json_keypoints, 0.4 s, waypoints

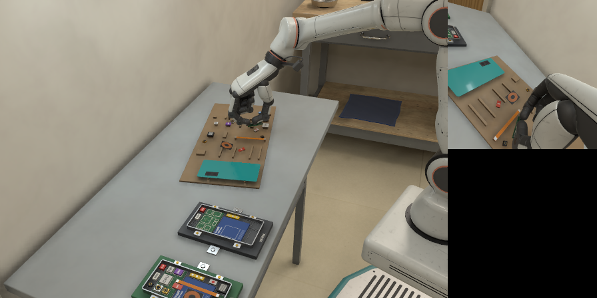R 607 112 53, -7 5 -100, 67 74 -1, 0, tips 25 54 154, 26 79 156, 9 63 97, -14 58 86, -30 57 78. Base. Camera -74 927 706, 58 -58 -57, -74 -67 -5
{"arm": {"points": [615.9, 105.9, 172.9, 600.7, 104.7, 53.5, 614.0, 119.6, 53.3], "thumb": [24.6, 54.3, 154.1], "index": [26.3, 79.2, 156.3], "middle": [9.0, 62.6, 96.8], "ring": [-14.0, 58.0, 86.2], "little": [-30.2, 56.9, 78.0]}, "base": [0.0, 0.0, 0.000]}

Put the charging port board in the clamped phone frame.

{"arm": {"points": [572.4, 151.6, 177.6, 558.0, 154.7, 58.1, 575.1, 165.1, 57.9], "thumb": [25.0, 56.2, 153.0], "index": [25.9, 77.7, 156.4], "middle": [9.0, 62.6, 96.7], "ring": [-14.2, 58.4, 86.6], "little": [-30.3, 56.9, 78.8]}, "base": [-0.4, 0.4, 0.000]}
